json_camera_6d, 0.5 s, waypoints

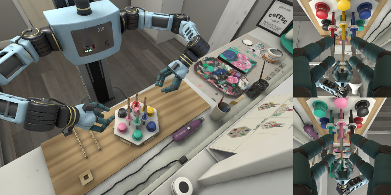R -153 74 560, 50 12 86, -57 -69 44, 24, tips 19 -20 131, 19 20 131, -19 20 131, -19 -20 131. L 73 -48 667, -62 72 33, 57 69 -45, 24, tips 19 20 131, 19 -20 131, -19 -20 131, -19 20 131. Base. Camera 720, 7 -58 -81
{"right": {"position": [-0.153, 0.074, 0.560], "rotation": [-0.646, 0.712, 0.277, -0.574, -0.692, 0.438], "gripper": 0.024, "thumb": [0.019, -0.020, 0.131], "index": [0.019, 0.020, 0.131], "middle": [-0.019, 0.020, 0.131], "ring": [-0.019, -0.020, 0.131]}, "left": {"position": [0.073, -0.048, 0.667], "rotation": [0.548, 0.089, 0.832, 0.566, 0.693, -0.447], "gripper": 0.024, "thumb": [0.019, 0.020, 0.131], "index": [0.019, -0.020, 0.131], "middle": [-0.019, -0.020, 0.131], "ring": [-0.019, 0.020, 0.131]}, "base": [0.000, 0.000, 0.000]}

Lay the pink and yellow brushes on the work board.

{"right": {"position": [-0.107, 0.078, 0.622], "rotation": [-0.156, 0.611, 0.776, -0.565, -0.700, 0.437], "gripper": 0.024, "thumb": [0.019, -0.020, 0.131], "index": [0.019, 0.020, 0.132], "middle": [-0.019, 0.020, 0.132], "ring": [-0.019, -0.020, 0.132]}, "left": {"position": [0.022, 0.009, 0.682], "rotation": [0.004, 0.539, 0.842, 0.577, 0.687, -0.443], "gripper": 0.024, "thumb": [0.019, 0.020, 0.131], "index": [0.019, -0.020, 0.131], "middle": [-0.019, -0.020, 0.131], "ring": [-0.019, 0.021, 0.131]}, "base": [0.000, 0.000, 0.000]}
